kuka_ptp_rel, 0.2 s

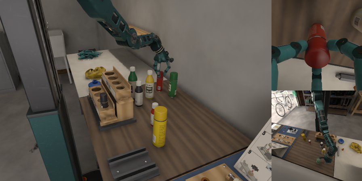R joints -41 41 43 -34 -61 -119, 534 321 128, 0 0 -100, -99 17 0, 39, tips 0 -27 153, 24 14 153, -25 14 153. Torso joints 841. Base. Camera 61 -741 619, 24 85 -47, 96 -28 -1

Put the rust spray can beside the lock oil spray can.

GRIP(22.1)
SET_thumb({thumb_x 0.0, thumb_y 13.4, thumb_z -7.1})
SET_index({index_x -16.2, index_y -9.4, index_z -10.1})
SET_middle({middle_x 15.6, middle_y -9.3, middle_z -10.4})
